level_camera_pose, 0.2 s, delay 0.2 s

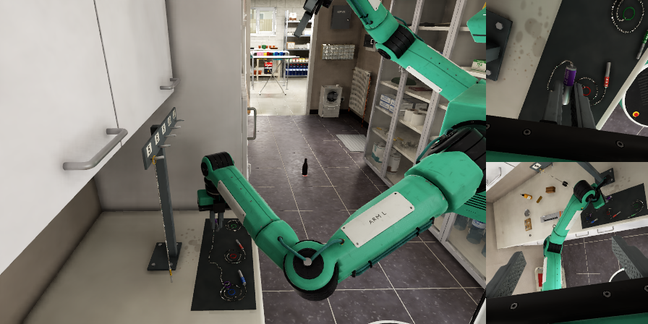R 165 -10 896, -47 73 -49, -5 53 85, 110. L -84 563 756, -6 100 7, 97 4 26, 11. Camera 671, 0 42 91, 100 0 0
R541498474453573451495553585110 L479641439494600507597504526011

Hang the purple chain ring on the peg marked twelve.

L483619426480596519588509547008
